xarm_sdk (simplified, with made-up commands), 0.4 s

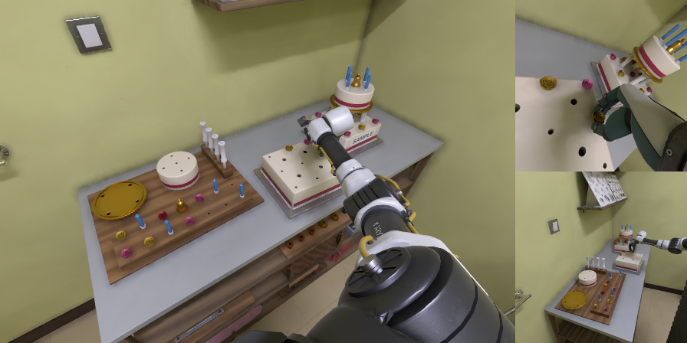R 444 -716 125, 0 0 -100, 60 -80 0, 19, tips 15 28 125, 24 61 126, 6 63 125, -10 43 56, -22 42 51. Base. Head -41 44. Camera 53 -61 717, 54 -47 -70, -66 -76 0
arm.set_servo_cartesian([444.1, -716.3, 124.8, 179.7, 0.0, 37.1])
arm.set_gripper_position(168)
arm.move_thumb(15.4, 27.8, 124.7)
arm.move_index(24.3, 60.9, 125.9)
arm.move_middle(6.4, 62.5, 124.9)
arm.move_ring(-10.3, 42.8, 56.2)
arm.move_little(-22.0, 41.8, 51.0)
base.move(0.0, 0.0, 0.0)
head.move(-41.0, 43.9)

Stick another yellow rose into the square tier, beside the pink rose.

arm.set_servo_cartesian([444.1, -716.3, 113.3, 179.8, -0.1, 37.1])
arm.set_gripper_position(39)
arm.move_thumb(16.9, 41.9, 120.8)
arm.move_index(22.5, 51.9, 123.2)
arm.move_middle(6.2, 57.0, 122.8)
arm.move_ring(-10.7, 42.3, 55.9)
arm.move_little(-21.5, 41.7, 51.2)
base.move(-0.1, 0.2, 0.0)
head.move(-40.9, 43.9)
